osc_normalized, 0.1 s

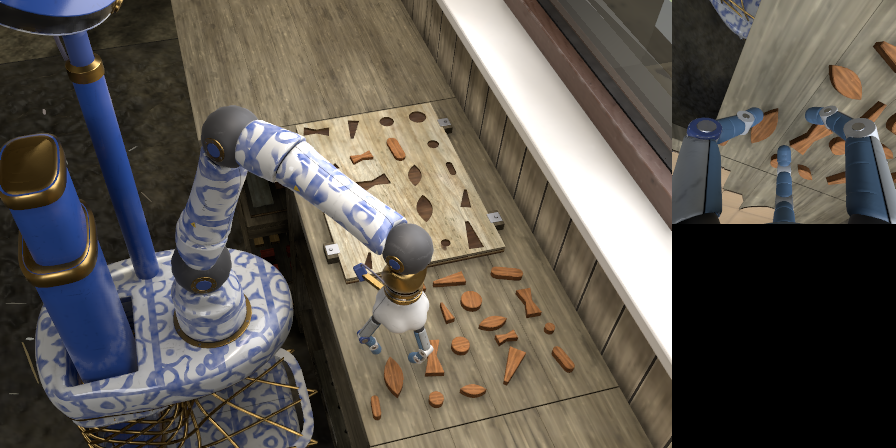R 359 -271 854, 0 1 -100, 100 1 0, 55, tips 0 -35 146, 31 18 146, -31 18 146. Base. Camera 90 -921 1943, 16 64 -75, 97 -25 0

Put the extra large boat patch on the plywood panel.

[-0.020, -0.058, -0.031, -0.001, 0.002, -0.042, 0.23, 0.000, 0.000, 0.000, 0.000, 0.000, 0.000, 0.000, 0.000, 0.000, 0.000, 0.000, 0.000]
